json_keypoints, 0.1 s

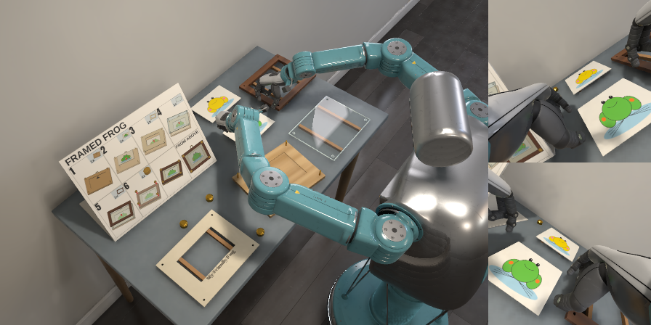R 712 -83 76, -1 19 -98, 100 1 -1, 29, tips 15 16 124, 16 77 125, 6 44 74. L 718 98 68, 0 -20 -98, -100 0 0, 29, tips 15 -17 124, 15 -77 125, 6 -43 74. Base. Camera 40 830 1234, 39 -46 -80, -77 -64 -1
{"right": {"points": [713.0, -106.2, 193.5, 687.8, -83.4, 75.9, 736.8, -83.1, 75.6], "thumb": [14.9, 16.1, 124.1], "index": [15.7, 76.8, 125.2], "middle": [6.2, 43.6, 74.4]}, "left": {"points": [718.3, 122.0, 186.0, 693.9, 98.5, 68.3, 742.5, 98.5, 68.2], "thumb": [15.0, -16.7, 124.3], "index": [14.9, -77.4, 125.4], "middle": [6.2, -43.4, 74.4]}, "base": [0.0, 0.0, 0.000]}

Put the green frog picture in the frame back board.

{"right": {"points": [717.7, -109.5, 185.3, 693.3, -86.1, 67.6, 742.2, -85.8, 67.6], "thumb": [14.7, 16.3, 124.2], "index": [15.6, 77.0, 125.2], "middle": [6.2, 43.8, 74.6]}, "left": {"points": [717.9, 122.3, 186.3, 693.6, 98.8, 68.6, 742.2, 98.8, 68.6], "thumb": [15.4, -16.9, 124.5], "index": [15.2, -77.2, 125.4], "middle": [6.2, -43.2, 74.5]}, "base": [-0.1, 0.0, 0.000]}
